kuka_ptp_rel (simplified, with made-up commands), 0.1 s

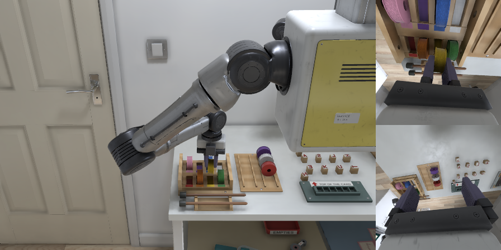R joints 75 9 -75 82 -107 100 -110, 541 33 329, 0 0 -100, 0 -100 0, 94. L joints -3 53 -32 127 41 -89 41, 291 297 106, 0 0 -100, -11 -99 0, 20. Torso joints 588. Base. Camera -732 363 824, 87 1 -49, 1 -100 -1

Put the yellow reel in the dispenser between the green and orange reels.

R: PTP_REL {A1 0.00, A2 -0.06, A3 0.00, A4 -0.05, A5 -0.01, A6 -0.02, A7 0.01}
L: PTP_REL {A1 -0.20, A2 -0.15, A3 0.11, A4 -0.24, A5 -0.15, A6 0.16, A7 0.57}
L: GRIP(11.9)
